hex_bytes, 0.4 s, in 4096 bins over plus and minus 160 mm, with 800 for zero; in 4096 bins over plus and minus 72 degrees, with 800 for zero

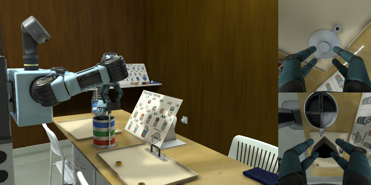R -141 256 1332, 5 100 -7, 85 -1 52, 52, tips 19 -34 131, 19 34 131, -19 23 130, -19 -23 130. L -232 441 1648, 0 100 0, 41 0 91, 40, tips 19 28 131, 19 -28 131, -19 -28 131, -19 28 131. Base. Camera 524, 0 16 99, 100 -1 0

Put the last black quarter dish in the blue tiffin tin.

A1E86A76A7BF8114C789B800800800800800800800800800800800800804802801800800800A43800800800800800800800800800800800800800800800
